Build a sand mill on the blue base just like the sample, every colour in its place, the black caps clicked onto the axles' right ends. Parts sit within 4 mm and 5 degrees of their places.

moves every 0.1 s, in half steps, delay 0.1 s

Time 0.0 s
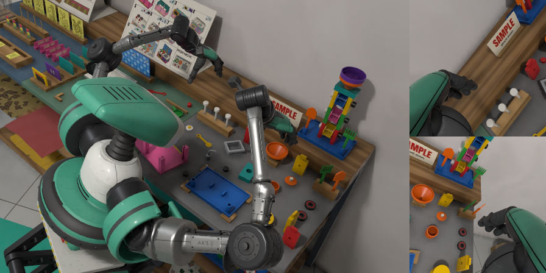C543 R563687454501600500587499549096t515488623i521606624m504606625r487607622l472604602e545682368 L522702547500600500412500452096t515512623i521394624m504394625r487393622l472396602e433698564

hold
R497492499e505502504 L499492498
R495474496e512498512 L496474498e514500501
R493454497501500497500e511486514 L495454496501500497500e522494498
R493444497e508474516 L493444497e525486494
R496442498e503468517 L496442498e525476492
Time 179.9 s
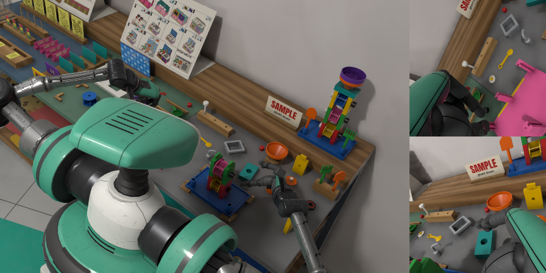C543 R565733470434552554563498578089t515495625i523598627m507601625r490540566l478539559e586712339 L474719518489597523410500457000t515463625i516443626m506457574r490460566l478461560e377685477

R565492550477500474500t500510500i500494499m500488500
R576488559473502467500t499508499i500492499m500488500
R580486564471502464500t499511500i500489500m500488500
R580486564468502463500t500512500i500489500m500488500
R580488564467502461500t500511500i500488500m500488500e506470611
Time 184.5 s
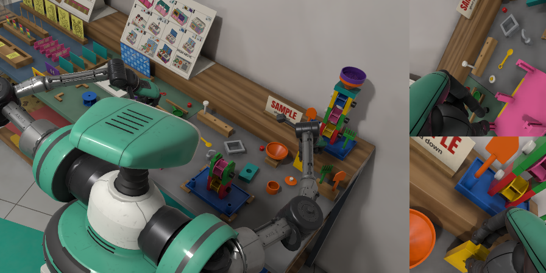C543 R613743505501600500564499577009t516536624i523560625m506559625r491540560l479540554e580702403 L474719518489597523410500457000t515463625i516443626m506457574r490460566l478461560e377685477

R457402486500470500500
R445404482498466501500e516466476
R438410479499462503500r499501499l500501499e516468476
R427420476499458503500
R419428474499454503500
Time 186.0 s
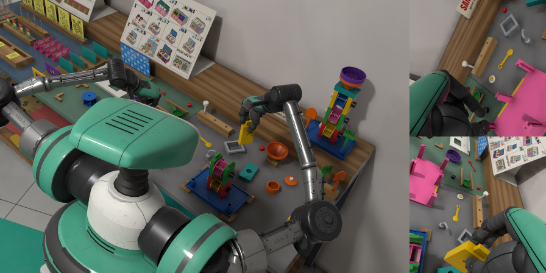C543 R551700485501600501453500588009t515536624i523560625m506559625r490542556l478542551e585694395 L474719518489597523410500457000t515463625i516443626m506457574r490460566l478461560e377685477

R419524474499450503500
R442526481498462501500t500520492r500501499
R470518490498478501500
hold
hold
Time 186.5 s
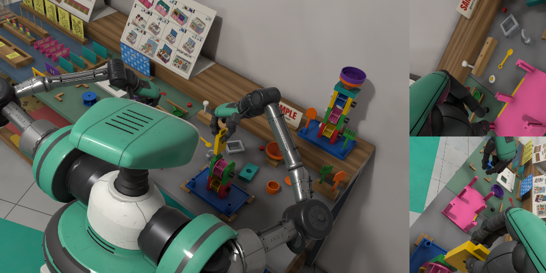C543 R534705479501600500423501564009t515536624i523560625m506559625r490543556l478542551e583699399 L474719518489597523410500457000t515463625i516443626m506457574r490460566l478461560e377685477

hold
hold
R498500501
hold
R498500501
R498498501
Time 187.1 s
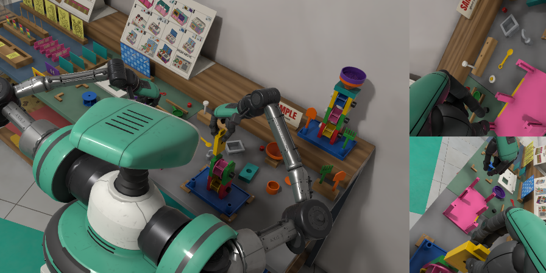C543 R534706479500600500423500564009t515536624i523560625m506559625r490543556l478542551e582699399 L474719518489597523410500457000t515463625i516443626m506457574r490460566l478461560e377685477

hold
hold
R500500500
R500504500503498501500
R499508498504496502500
R499510498504496502500
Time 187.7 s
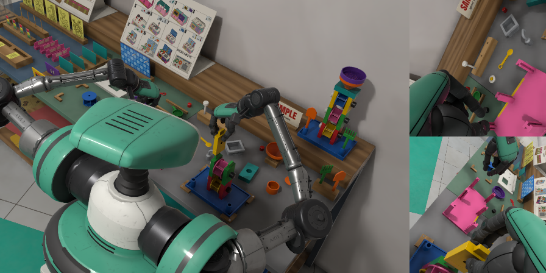C543 R533706479500600501422499563009t515536624i523560625m506559625r490543555l478542551e583700399 L474719518489597523410500457000t515463625i516443626m506457574r490460566l478461560e377685477

R499510498503496501500
R499510498503496501500
R499510498503498501500
R502510499
R502510499
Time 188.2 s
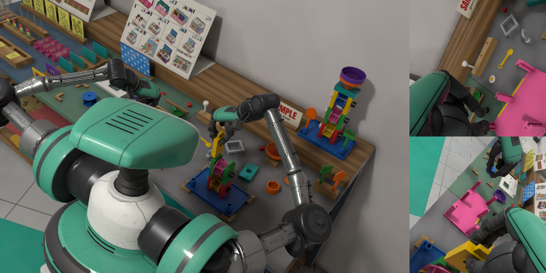C543 R533709479499600503421497561009t515536624i523560625m506559625r490543555l478542551e583702398 L474719518489597523410500457000t515463625i516443626m506457574r490460566l478461560e377685477

R500510500t500520493m500488494
R499510498e502498496
R499510498
R499510498
R500510500
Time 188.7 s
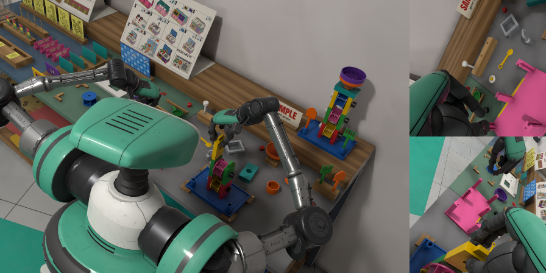C543 R533712479499600503421497561009t515535624i523559625m507559625r490543555l478542551e583703396 L474719518489597523410500457000t515463625i516443626m506457574r490460566l478461560e377685477

R500510500
hold
hold
R500500500
hold
hold
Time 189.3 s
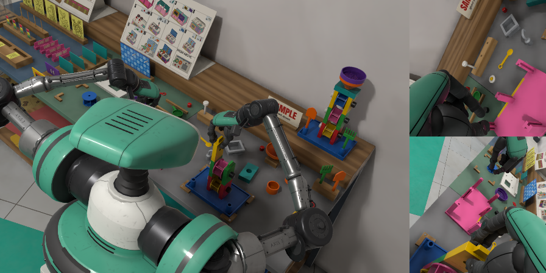C543 R533713479499600504421497561009t515535624i523559625m507558625r490543555l478542551e583703396 L474719518489597523410500457000t515463625i516443626m506457574r490460566l478461560e377685477

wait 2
R500500500
Rt501512496i499495498m499493497
Rt500501500i500499500m500499500
Rt500499500i500501500m500501500
Rt500499500i500502500m500502500
Rt500499500i500502500m500502500
Rt500498500i500503500m500502500
Rt500495500i500504500m500504500r500499502l500499501
Rt500496500i500502500r500498506l501498505
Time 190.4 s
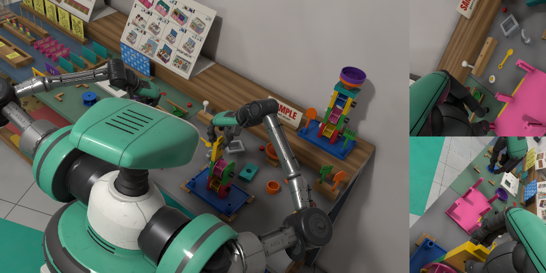C543 R533713479499600504421497561015t515532625i523562625m507562626r490543555l478542551e583703396 L474719518489597523410500457000t515463625i516443626m506457574r490460566l478461560e377685477

Ri500501500r500499504l500499504
Rr500498504l500499503
Rr500499505l500500502
hold
Rr500501503l500500502
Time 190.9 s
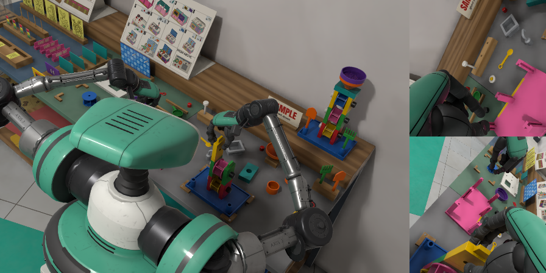C543 R533713479499600504421497561021t515528625i523564625m507565626r490540563l478540556e583703396 L474719518489597523410500457000t515463625i516443626m506457574r490460566l478461560e377685477

hold
R500488500r500500501l500500502
R500466500
R502448499l501499501
R503440498
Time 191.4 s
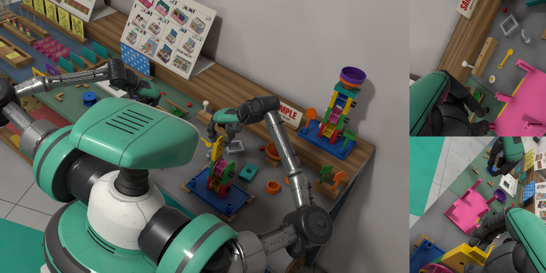C543 R533709479499600504421497561021t515528625i523564625m507565626r490540566l478540559e583702397 L474719518489597523410500457000t515463625i516443626m506457574r490460566l478461560e377685477

R519440489
R546444472500502500500
R575462457497506499500
R592486447497506499500
R598512441497504499500e530510426
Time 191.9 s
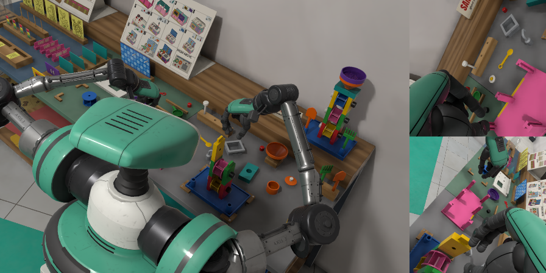C543 R544696473499600503422498563021t515528625i523564625m507565626r490540566l479539559e585696394 L474719518489597523410500457000t515463625i516443626m506457574r490460566l478461560e377685477

R598532441497504499500
R594544443497504499500
R589552446497504499500
R586560448497504499500
R584566449497504499500
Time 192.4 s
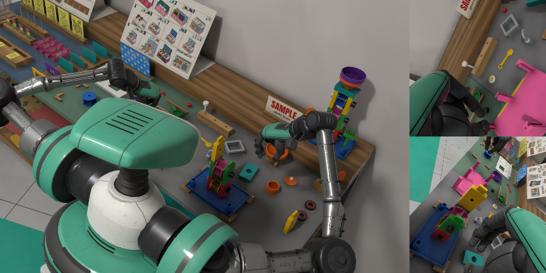C543 R569706458499600502425498566021t515528625i523564625m507565626r490540566l479539559e591701375 L474719518489597523410500457000t515463625i516443626m506457574r490460566l478461560e377685477

R580572451497504499500
R575578455e498516436
R568584459499504498500
R562590463499504498500
R551586469
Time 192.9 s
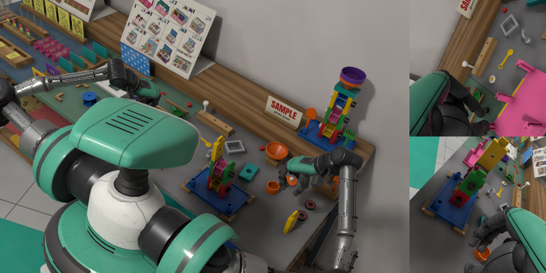C543 R588726447500600501427499568021t515528625i523564625m507565626r490540566l479539559e591707358 L474719518489597523410500457000t515463625i516443626m506457574r490460566l478461560e376685477

R536574478498502501500
R521552488
R509524495
hold
R499498498
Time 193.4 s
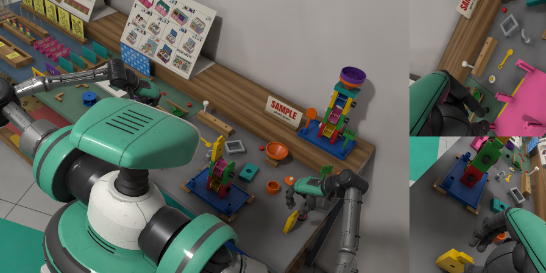C543 R595740443499600500428500569021t515528625i523564625m507565626r490540566l479539559e590711352 L474719518489597523410500457000t515463625i516443626m506457574r490460566l478461560e377685477

hold
R499508498t500497499i500504500m500503499
R499524498501500497500
R498538497m500503500
R497542499
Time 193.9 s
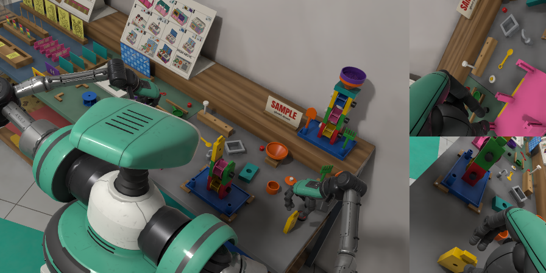C543 R595743442501600500428500569027t514526624i523568625m507568625r490540566l479539559e590711351 L474719518489597523410500457000t515463625i516443626m506457574r490460566l478461560e377685477

R497538499
R500530500
R499520498
hold
R500502500
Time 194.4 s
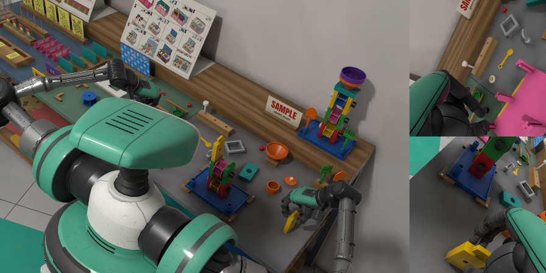C543 R595751442501600500428500569028t514526624i523568625m507568625r490540566l479539559e589713350 L474719518489597523410500457000t515463625i516443626m506457574r490460566l478461560e377685477

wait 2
Rt501503501i500496500m500495500
hold
Rt500504500i500495500m500495500
Rt500505500i500495500m500495500
Rt500505500i500495500m500495500
